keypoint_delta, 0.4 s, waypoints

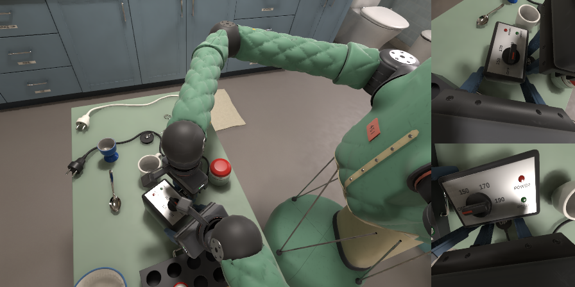R -27 598 315, 1 100 -2, -72 2 69, 42. L -25 589 238, -48 75 46, 69 0 72, 76. Camera 1440, 7 77 63, 100 -9 0

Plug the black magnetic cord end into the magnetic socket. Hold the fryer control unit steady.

R504470505505500494495501504 L500501500508498510490498489
